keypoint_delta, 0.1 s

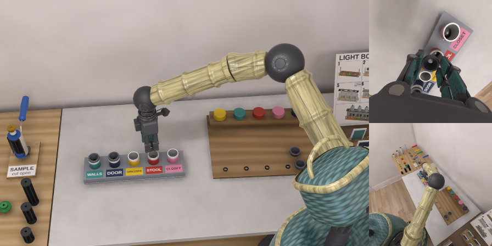R -132 1429 1168, 1 100 0, 27 0 -96, 39. Base. Camera 1551, 0 75 66, 100 0 0

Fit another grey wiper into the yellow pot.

R461500486506499498491499504 B500500500
